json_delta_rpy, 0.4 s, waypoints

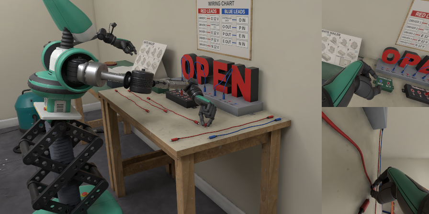R 554 -485 12, -52 -50 -70, 65 -76 6, 0, tips 14 36 124, 16 58 126, 7 44 67, -10 40 59, -21 40 53. L 528 272 253, 34 -62 -71, -88 -48 1, 11, tips 15 -29 124, 15 -65 125, 6 -43 74, -10 -40 66, -21 -39 60. Base. Camera -256 -1699 578, 41 86 -31, 89 -45 -6

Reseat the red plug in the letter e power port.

{"right": {"position": {"x": -0.4, "y": 4.7, "z": 20.8}, "rotation": {"roll": 2.1, "pitch": -3.4, "yaw": -1.1}, "thumb": {"thumb_x": 2.7, "thumb_y": 14.5, "thumb_z": -4.4}, "index": {"index_x": 3.0, "index_y": -16.7, "index_z": -6.0}, "middle": {"middle_x": 0.0, "middle_y": 0.1, "middle_z": -4.1}, "ring": {"ring_x": 0.0, "ring_y": 1.5, "ring_z": -3.0}, "little": {"little_x": -0.1, "little_y": 1.5, "little_z": -2.7}}, "left": {"position": {"x": 0.6, "y": -0.5, "z": -0.2}, "thumb": {"thumb_x": -0.1, "thumb_y": 0.0, "thumb_z": 0.0}, "index": {"index_x": 0.2, "index_y": -0.3, "index_z": 0.3}, "middle": {"middle_x": -0.5, "middle_y": 0.2, "middle_z": -0.5}, "ring": {"ring_x": -0.1, "ring_y": -0.6, "ring_z": -0.5}, "little": {"little_x": 0.2, "little_y": 0.0, "little_z": 0.1}}}
